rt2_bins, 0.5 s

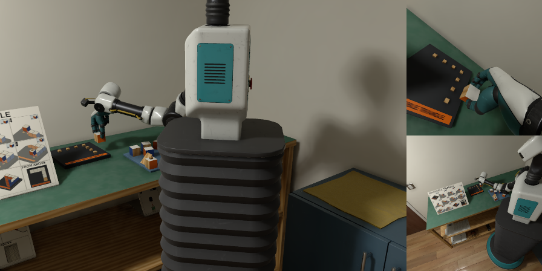R 535 -459 87, -1 1 -100, 70 -71 -1, 31, tips 16 23 124, 24 69 126, 7 69 125, -10 42 56, -22 41 51. Base. Camera -109 1111 639, 11 -94 -32, -99 -12 1

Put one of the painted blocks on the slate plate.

0 184 113 118 127 127 135 213 128 128 128 128 128 128 128 128 128 128 128 128 128 128 128 128 128 128
